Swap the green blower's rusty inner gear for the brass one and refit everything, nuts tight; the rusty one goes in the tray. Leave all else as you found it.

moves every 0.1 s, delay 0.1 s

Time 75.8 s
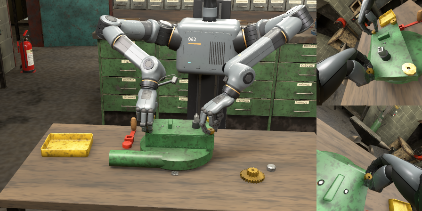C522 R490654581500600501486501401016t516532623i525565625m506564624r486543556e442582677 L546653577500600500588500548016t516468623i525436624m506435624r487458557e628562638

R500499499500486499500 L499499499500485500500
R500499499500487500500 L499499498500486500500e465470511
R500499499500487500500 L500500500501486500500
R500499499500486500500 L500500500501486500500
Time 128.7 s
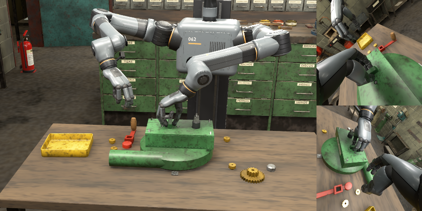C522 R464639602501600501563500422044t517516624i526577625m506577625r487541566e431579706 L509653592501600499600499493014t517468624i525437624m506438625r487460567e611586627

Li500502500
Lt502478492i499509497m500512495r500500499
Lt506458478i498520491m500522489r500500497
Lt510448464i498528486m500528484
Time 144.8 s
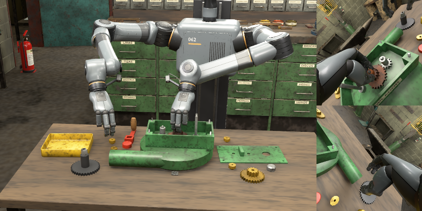C522 R456652577500600500545500411050t517513624i527580624m506580625r487540567e436588685 L516659592500600500528500596012t516468623i525440625m506440624r487460562e612589626

R523497512500477499500 Lr500500497
R513498507500487499500
Lr500499497
hold
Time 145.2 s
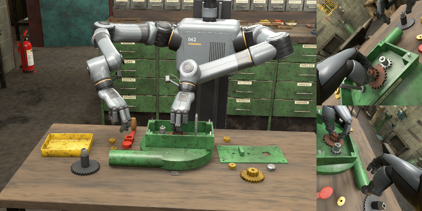C522 R462651580501600500564499423050t517513624i527580624m506580625r487540567e436589685 L516659592500600500528500596012t516468623i525440625m506440624r487459559e612589626

hold
R507499502 L501491500t504474490r500499498
R514498503 L501482500e501487502
R521496505e500493502 L502475500
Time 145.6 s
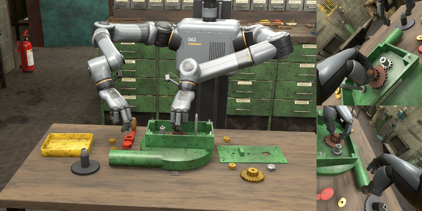C522 R465651580501600500563499423050t517513624i527580624m506580625r487540567e436589685 L516655592500600500528500596012t516468623i525440625m506440624r487458557e613586627

R527496506e501490500 L505474496
R533496507e501493499 L515478483499499500500
R538498508e501496499 L526486470500498500500t504480493i499512495m500509496r500499500
R540498508e502495498 L532499462500497500500t504482494i499511496m500508497
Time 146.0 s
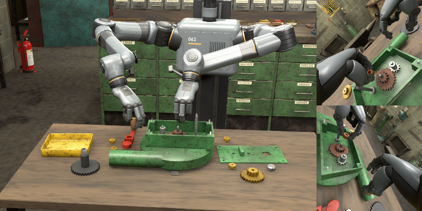C522 R479649584501600500563500423050t517513624i527580624m506580625r487540567e436586685 L523646585500600500527500596012t516469623i525440625m506440624r486458556e618581628

R540499508 L534511460500497500500
R540501508501500500500 L535520460500497500500i499512496
R539503509 L534523461500496500500t503480493i499513495
R539503508 L533525462500496500500t503479493i499514495m500509496
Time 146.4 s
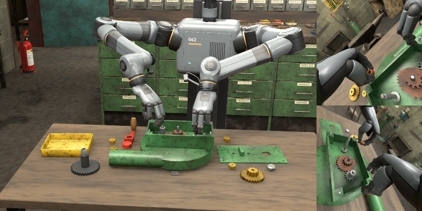C522 R496650587500600501563501423050t517513624i527580624m506580625r487540567e438585682 L538653568500600500522500598012t517468623i525440625m506440624r486457556e625586629

R539502508 L533525462499497500500t503478492m500510496e507513500
R536503508 L533524463499497500500t504475490i499516494m500511495e505512500
R530503507 L533524463500497500500t504474489m500512494e501512499
R524502505 L532526463500497500500
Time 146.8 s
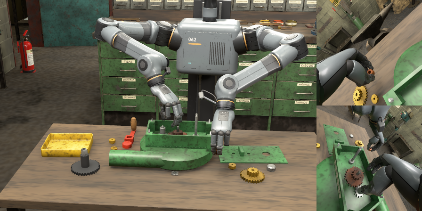C522 R512651591500600501563501423050t517513624i527580624m506580625r487540567e441585678 L553664551501600500517500598012t516468623i525440625m506440624r486457556e627592629

R517501503 L529528465499497500500t504474490
R509501502 L522530474
L512529486
L505522495
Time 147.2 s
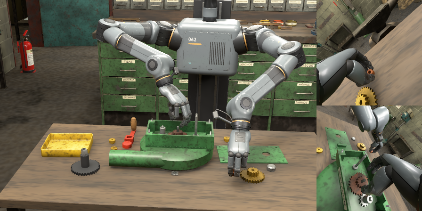C522 R517651592500600501563501423050t517513624i527580624m506580625r487540567e442585676 L563677540501600500515500599012t516468623i525440625m506440624r486457556e625600628

L501514499
L500509500t503481493i499513495m500509496
L499508501t503482494m500508496
L499504500
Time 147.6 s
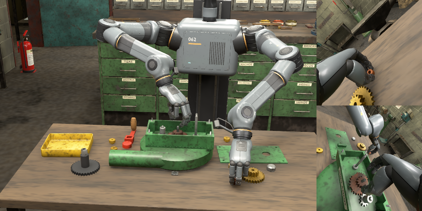C522 R516651592501600501563500423050t517513624i527580624m506580625r487540567e442585676 L563683540501600500515500599012t516469623i525440625m506440624r486457556e624604628

Li499512496m500508497
hold
hold
R500509500 Lt501491497i499506498m500504498
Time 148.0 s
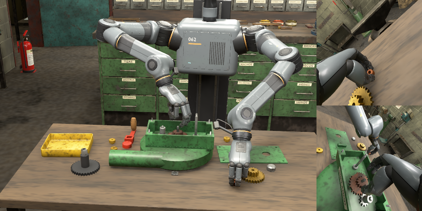C522 R516651592501600501563500423050t517513624i527580624m506580625r487540567e442585676 L563683540501600500515500599013t516469623i525440625m506440625r486457556e624604628

R500519500 Lt500501500i500501500m500500499
R500523501499500500500e501507497 Lt500501500i500499500m500499500
R500522500 Lt500501500i500498500m500498500
R500517500 Lt500501500i500498500m500498500
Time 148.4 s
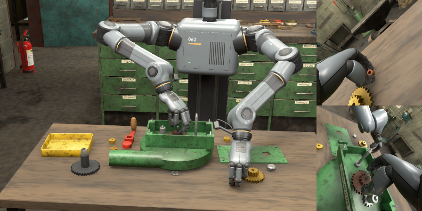C522 R516660592500600500563500423050t517513624i527580624m506580625r487540567e442589675 L563683540501600500515500599017t516471623i525438625m506439624r486457556e624604628

R500512500 Lt500502500i500497500m500497500
R500506500 Lt501508500i501490499m500491500r500501504
Lt501507500i501492499r500503506
Lt501504500r500503507
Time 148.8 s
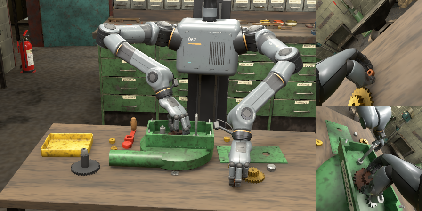C522 R516664592500600500563500423050t517513624i527580624m506580625r487540567e442590675 L563683540501600500515500599030t517477623i526431624m506431624r487458560e624604628

Li500498500r500501505
Rt500503500i500497500m500497500 L500499500t500502500i500497500m500497500r500500504
Rt500505500i500495500m500495500 L500493500t500507500i501492500m500492500r500500503
Rt500505500m500495500 L501486501t500508500i501492500m500491500e503490499
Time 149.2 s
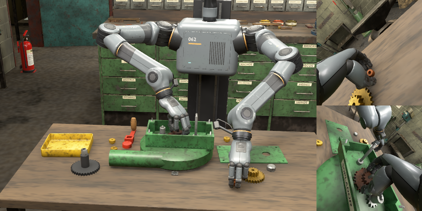C522 R516663592500600500563500423045t517516624i526578624m506577625r487540567e442590675 L563682540501600500515500599038t517480623i526426624m506426624r487460566e624603628

Rt500505500i500495500m500495500 L503479502m500494500e508485502
Rt500504500i500496500m500495500 L507476505500501500500e513483502
Rt500504500i500496500m500495500 L517480511500503500500
Rt500504500i500496500m500495500 L527487518501506500500
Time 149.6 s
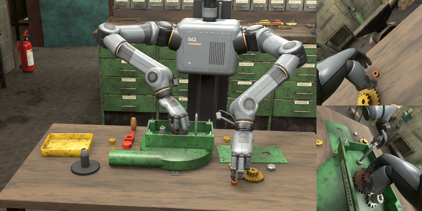C522 R516663592500600500563500423034t517521624i526572624m506571625r487540567e442590675 L566673542501600499517501599049t517486623i527421624m506420624r487460566e631596630

Rt500504500i500496500m500495500 L531491520501507500500
Rt500504500i500496500m500495500 L529494518500506500500
Rt500499500i500495500m500501500 L522497514500505500500
R499500501t501510498i500496499m500495498 L515498510501503500500
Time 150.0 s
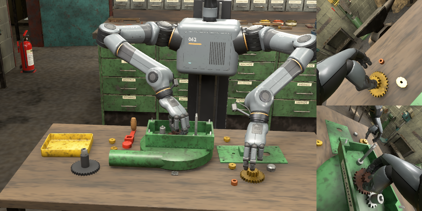C522 R517663592500600500563500423029t517523624i525569625m506568625r487540567e442591675 L579670550501600499526501597049t517486623i527421624m506420624r487460566e644592636

Rt503533488i499485495m500484493r500500498 L507499506
Rt505543481i498480493m500479490r500500497 L502500502
Rt505540482m500480491 L500500500500500500500
Rt506540482i498479493m500479491r500500497
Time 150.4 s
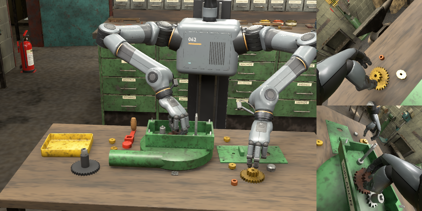C522 R516664592500600500563500423025t516526623i525568624m506567624r487540564e442591675 L580670551500600500527500596049t517486623i527421624m506420624r487460566e646592638

Rr500500497
hold
R500498500r500500497 L500501500
R500491500 L501506501
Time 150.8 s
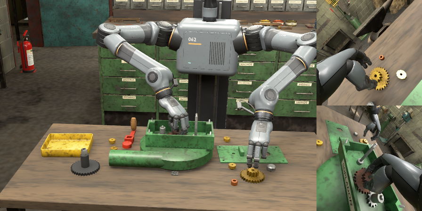C522 R516663592500600500563500423024t516526623i525568624m506567625r487540561e442590675 L580670551500600500527500596049t517486623i527421624m506420624r487460566e646592638

R500483500t506542480i498478492m500477489r500501497 L501511501
R500476500t507546476i498474490m500474487 L501514501
R500474500t508550471i498472488m500472485r500501498 L501516502
R500474500t509552468i498471487m500471484r500501498 L501514502
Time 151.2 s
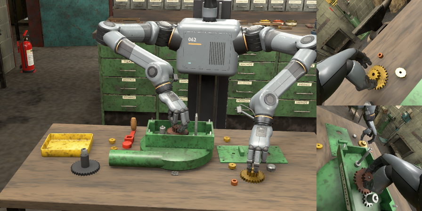C522 R516656592500600500563500423024t516527623i525568624m506567625r487541558e442587676 L581676551501600500527500596049t517486623i527421624m506420624r487460566e646595637

R499473500e500494502 L500511500e497503498
R490471501500502500500t509551469r500501499e497485509 L500509500
R479472503500503500500 L500506501
R466482504500505500500 L500503501
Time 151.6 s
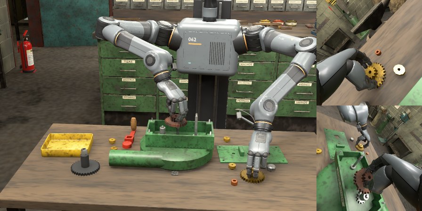C522 R512644592500600500561500421024t516527623i525568624m506567625r486543556e440582680 L581680551500600500527500596049t517486623i527421624m506420624r487460566e645596636

R455496505500506500500
R450504505500507500500
R450505505500507500500
R451506505500507500500e492497523
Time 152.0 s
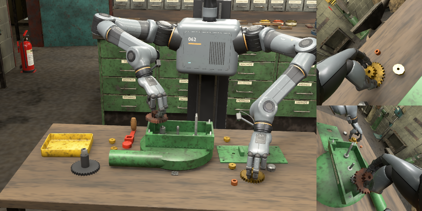C522 R491645594501600500553500415024t516527623i525568624m506567625r486543556e434582692 L581681551500600500527500596049t517486623i527421624m506420624r487460566e645597636

R452507505500507500500 L501499501
R451509505500507501500
R451511505501507501500
R452512504500507500500
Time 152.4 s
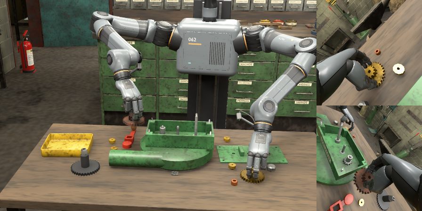C522 R469649595500600500544500410024t516527623i525568624m506567625r486543556e431582700 L581680551500600500527500596049t517486623i527421624m506420624r487460566e645597636

R452512504500507500500
R453512505500507500500
R452511505500507501500
R452511505500507501500t511551469e499500504
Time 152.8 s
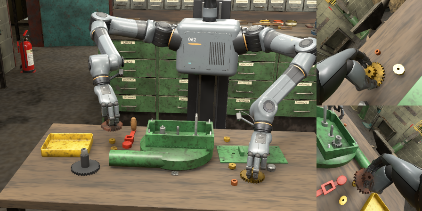C522 R448656597500600500534500406024t515527623i525567624m506567625r486543556e430584705 L581680551500600500527500596049t517486623i527421624m506420624r487460566e645597636

R452511504500507500500
R452511504500506500500
R453512505500506500500
R453511505500507501500
